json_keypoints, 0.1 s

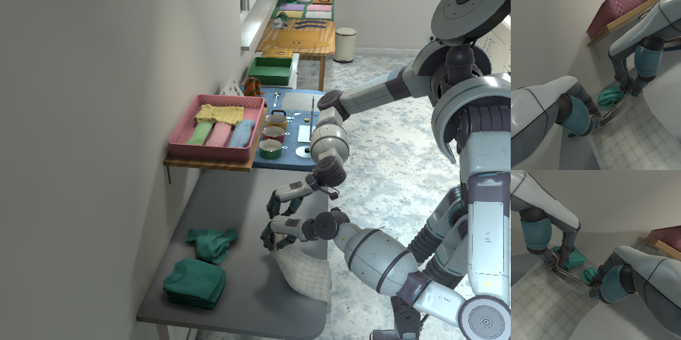R 566 120 898, 31 16 -94, 91 22 34, 0, tips 23 51 154, 31 66 156, 7 62 154. L 560 240 896, 30 -15 -94, -92 21 -33, 0, tips 17 -53 151, 27 -68 155, 5 -67 154. Base. Camera 456 1285 1892, 13 -82 -56, -99 -15 -1
{"right": {"points": [528.7, 100.8, 1010.8, 556.8, 117.4, 894.9, 575.1, 121.8, 901.7], "thumb": [22.7, 50.7, 153.9], "index": [31.2, 65.6, 155.6], "middle": [6.5, 61.6, 154.1]}, "left": {"points": [523.4, 256.9, 1008.8, 550.4, 241.6, 892.4, 568.8, 237.4, 899.0], "thumb": [17.1, -52.9, 151.3], "index": [26.9, -67.6, 154.6], "middle": [5.3, -67.2, 153.5]}, "base": [0.0, 0.0, 0.000]}

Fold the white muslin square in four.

{"right": {"points": [509.3, 98.7, 1002.2, 540.4, 115.6, 887.1, 558.6, 119.9, 894.4], "thumb": [25.7, 84.5, 138.8], "index": [28.1, 41.0, 144.5], "middle": [6.9, 52.0, 148.8]}, "left": {"points": [504.3, 257.6, 1001.0, 534.3, 242.3, 885.4, 552.6, 238.1, 892.4], "thumb": [25.1, -78.6, 140.1], "index": [29.0, -45.9, 144.9], "middle": [6.3, -58.9, 149.5]}, "base": [-0.1, 0.0, 0.000]}
